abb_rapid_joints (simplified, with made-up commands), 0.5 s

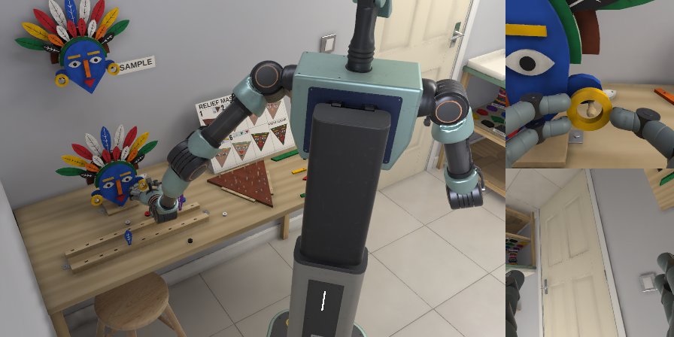R joints 0 22 135 25 -78 -76, 526 -238 1142, 77 19 -60, -15 98 12, 126, tips 0 -75 146, 12 74 147, -12 74 147. L joints -42 39 54 72 52 94, 160 729 871, 71 68 -17, 69 -72 -1, 33, tips 0 26 130, 12 -24 131, -12 -24 131. Torso joints 847. Base. Camera -1131 4 1979, 79 18 -58, 23 -97 1
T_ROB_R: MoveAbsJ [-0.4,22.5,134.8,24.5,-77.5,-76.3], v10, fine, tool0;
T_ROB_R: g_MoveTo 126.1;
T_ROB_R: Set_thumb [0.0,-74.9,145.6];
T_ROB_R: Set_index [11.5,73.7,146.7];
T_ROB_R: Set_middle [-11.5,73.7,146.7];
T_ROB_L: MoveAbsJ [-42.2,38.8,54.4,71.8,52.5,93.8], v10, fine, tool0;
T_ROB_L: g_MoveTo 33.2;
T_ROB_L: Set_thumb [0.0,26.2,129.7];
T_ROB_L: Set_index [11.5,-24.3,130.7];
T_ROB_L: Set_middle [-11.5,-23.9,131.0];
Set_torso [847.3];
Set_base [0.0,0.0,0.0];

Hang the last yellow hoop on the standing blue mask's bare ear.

T_ROB_R: Set_index [11.5,73.6,146.8];
T_ROB_R: Set_middle [-11.5,73.6,146.8];
T_ROB_L: MoveAbsJ [-41.8,38.7,54.0,71.4,52.4,94.0], v10, fine, tool0;
T_ROB_L: g_MoveTo 37.2;
T_ROB_L: Set_thumb [0.0,28.9,129.8];
T_ROB_L: Set_index [11.5,-26.7,130.7];
T_ROB_L: Set_middle [-11.5,-26.3,131.2];
Set_base [-0.2,-0.1,0.0];
